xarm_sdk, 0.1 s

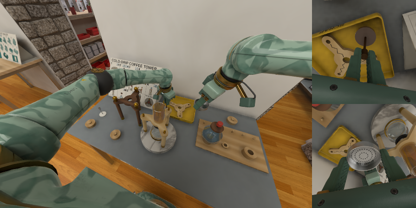R 490 -32 1053, 14 22 -96, -85 52 0, 56. L 622 145 866, 15 -9 -98, 52 86 0, 11. Base. Head 22 46. Camera 151 30 1349, 64 26 -72, 37 -93 0
right.set_servo_cartesian([489.9, -31.6, 1053.2, -179.7, 15.4, -121.6])
right.set_gripper_position(432)
left.set_servo_cartesian([622.5, 144.6, 865.9, -179.9, 10.4, 148.9])
left.set_gripper_position(88)
base.move(0.0, 0.0, 0.0)
head.move(22.0, 46.0)

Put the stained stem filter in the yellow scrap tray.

right.set_servo_cartesian([489.8, -31.6, 1053.3, -179.7, 15.5, -121.7])
right.set_gripper_position(342)
left.set_servo_cartesian([625.2, 144.4, 864.2, -179.9, 10.4, 148.9])
left.set_gripper_position(0)
